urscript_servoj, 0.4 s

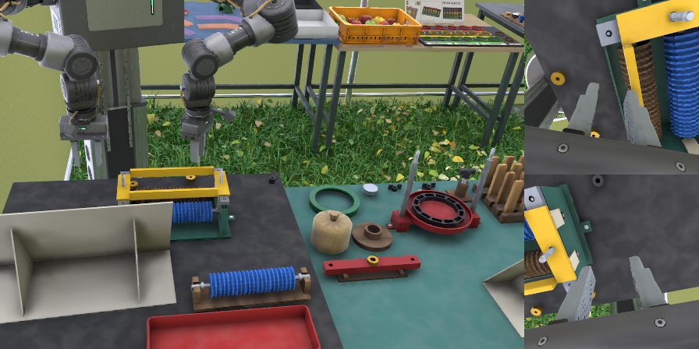R joints 94 28 -114 123 -69 -9 20, 413 -199 198, 0 0 -100, -31 -95 0, 40. L joints 88 12 -111 107 -70 -8 48, 443 93 170, 0 0 -100, 71 -71 0, 30. Torso joints 875. Base. Camera 1657 -413 957, -72 43 -54, 47 88 7
servoj([1.6349, 0.4967, -1.9944, 2.1475, -1.2056, -0.1611, 0.3555]) # right
rq_move(161) # right
servoj([1.5404, 0.2117, -1.9351, 1.8598, -1.2220, -0.1321, 0.8425]) # left
rq_move(186) # left
set_torso([0.875])
set_base([0.000, 0.000, 0.0000])

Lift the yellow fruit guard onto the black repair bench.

servoj([1.6411, 0.4955, -1.9915, 2.1510, -1.2087, -0.1537, 0.3601]) # right
servoj([1.5383, 0.0124, -1.9490, 1.6777, -1.1988, -0.0702, 1.3375]) # left
set_torso([0.872])
set_base([0.000, 0.000, 0.0003])
